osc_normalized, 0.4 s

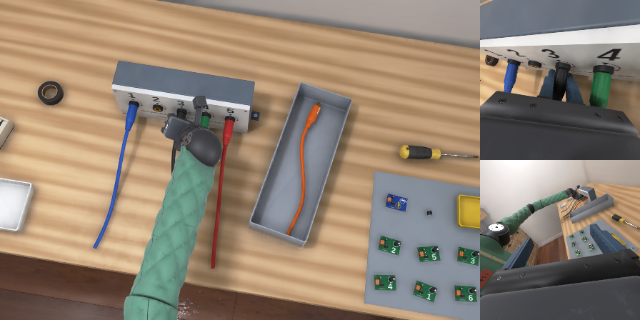R 549 -93 338, -4 99 -11, 95 0 -30, 110. L 744 909 72, 55 45 -71, 6 -86 -50, 21. Camera 251 672 1280, 33 5 -94, 22 -97 2

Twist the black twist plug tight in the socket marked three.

[-0.008, 0.003, 0.003, 0.000, 0.000, 0.001, -1.00, -0.018, -0.002, 0.010, 0.003, 0.001, -0.001, 0.36]
